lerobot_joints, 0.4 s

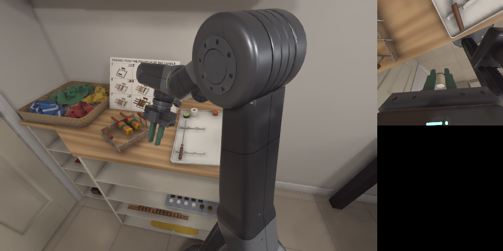R joints -74 25 78 25 88 -118, 146 426 254, -46 -5 -89, 14 -99 -1, 22. Torso joints 380. Base. Head 40 39. Camera -104 57 673, 60 49 -63, 64 -77 0
{"j1.pos": -73.7, "j2.pos": 25.4, "j3.pos": 77.8, "j4.pos": 25.4, "j5.pos": 88.4, "j6.pos": -117.9, "grip.pos": 20, "t1.pos": 380.0, "forward.pos": 0.0, "left.pos": 0.0, "turn_left.pos": 0.0, "pan.pos": 39.6, "tilt.pos": 39.0}

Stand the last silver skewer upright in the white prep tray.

{"j1.pos": -71.1, "j2.pos": 23.9, "j3.pos": 80.6, "j4.pos": 18.2, "j5.pos": 99.4, "j6.pos": -143.0, "grip.pos": 20, "t1.pos": 379.9, "forward.pos": 0.0, "left.pos": 0.0, "turn_left.pos": 0.0, "pan.pos": 39.5, "tilt.pos": 39.0}
